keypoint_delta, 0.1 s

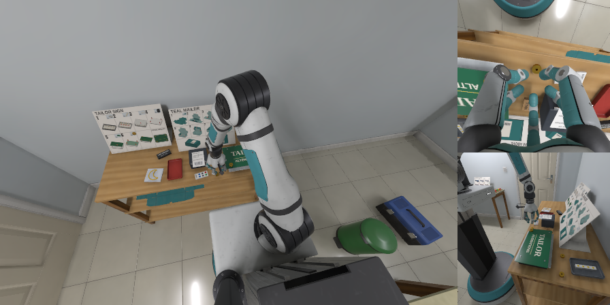R -68 823 454, 0 100 1, -83 0 56, 41, tips 0 -28 147, 27 -8 147, 17 24 146, -17 22 147, -25 -9 147. Base. Head -11 55. Camera 1713, 0 82 57, 100 0 0

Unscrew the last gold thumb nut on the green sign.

R510495507484499473516500521t500497500i503499500m501502500r498503501l496499500
